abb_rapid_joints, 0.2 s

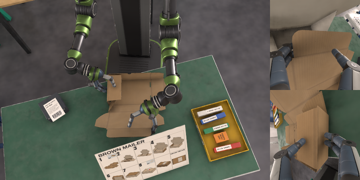R joints 7 -5 93 79 -89 67, 480 -71 873, 30 60 -74, 17 -80 -58, 50, tips 0 -34 145, 12 33 147, -12 33 147. L joints 5 19 79 69 -74 55, 723 127 969, 70 -33 -64, -19 -94 28, 93, tips 0 56 146, 12 -54 147, -12 -54 146. Torso joints 684. Base. Camera 1007 178 2210, -36 -7 -93, -9 100 -4
T_ROB_R: MoveAbsJ [6.7,-5.1,93.0,78.7,-89.2,67.4], vmax, fine, tool0;
T_ROB_R: g_MoveTo 50.2;
T_ROB_R: Set_thumb [0.0,-34.4,145.3];
T_ROB_R: Set_index [11.5,33.0,146.8];
T_ROB_R: Set_middle [-11.5,32.8,146.9];
T_ROB_L: MoveAbsJ [5.4,18.7,79.2,68.7,-73.6,55.1], vmax, fine, tool0;
T_ROB_L: g_MoveTo 92.8;
T_ROB_L: Set_thumb [0.0,55.6,145.8];
T_ROB_L: Set_index [11.5,-54.4,146.8];
T_ROB_L: Set_middle [-11.5,-54.1,146.4];
Set_torso [684.1];
Set_base [0.0,0.0,0.0];

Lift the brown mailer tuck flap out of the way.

T_ROB_R: MoveAbsJ [6.7,-5.1,92.9,78.6,-89.1,67.4], vmax, fine, tool0;
T_ROB_R: g_MoveTo 48.4;
T_ROB_R: Set_thumb [0.0,-32.8,145.1];
T_ROB_R: Set_index [11.5,32.0,146.8];
T_ROB_R: Set_middle [-11.5,32.4,146.9];
T_ROB_L: MoveAbsJ [5.1,10.6,95.8,67.7,-74.6,58.7], vmax, fine, tool0;
T_ROB_L: g_MoveTo 93.0;
T_ROB_L: Set_thumb [0.0,55.9,145.8];
T_ROB_L: Set_index [11.5,-53.7,146.8];
T_ROB_L: Set_middle [-11.5,-54.2,146.4];
Set_base [0.0,-0.1,0.0];
